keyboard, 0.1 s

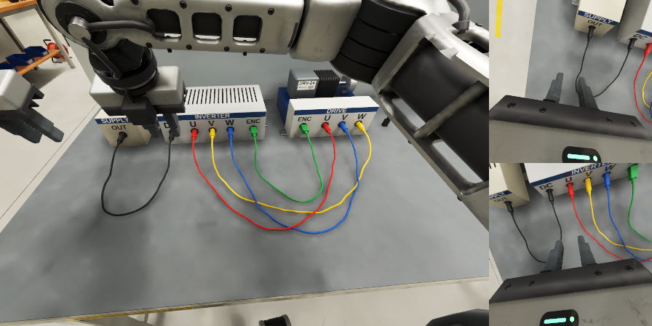R -148 226 305, -3 94 34, 100 0 8, 28. L -361 224 287, -3 94 34, 100 0 8, 28. Base. Head -11 46. Camera 388, 0 72 70, 100 0 0

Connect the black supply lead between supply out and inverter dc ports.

esc
